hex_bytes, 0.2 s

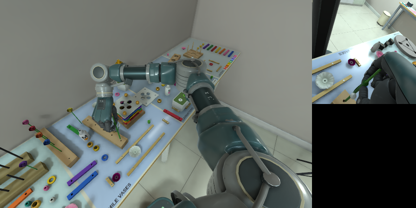R -174 473 284, 14 98 -10, -16 -7 -98, 0, tips 17 36 106, 19 53 108, 7 43 71, -10 40 64, -21 40 58. Base. Head -34 49. Camera 628, 0 75 66, 100 0 0

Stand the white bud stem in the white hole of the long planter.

8E97406ED7E07F4999FFF8008008008008008008008008008008017F1800800800800800800800800
